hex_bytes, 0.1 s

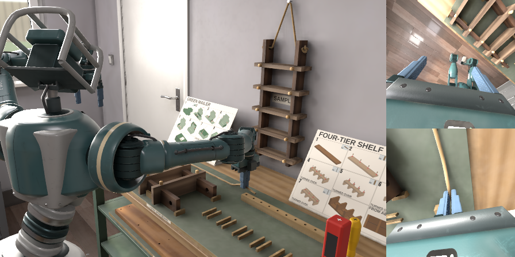R 206 595 1235, 0 100 1, 80 -1 60, 6. L -420 287 1354, 0 100 0, 88 0 -47, 110. Base. Camera 643, 0 28 96, 100 0 0

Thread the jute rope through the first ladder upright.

8207FC7E680A80E89DFFF800800800800800800000800800800
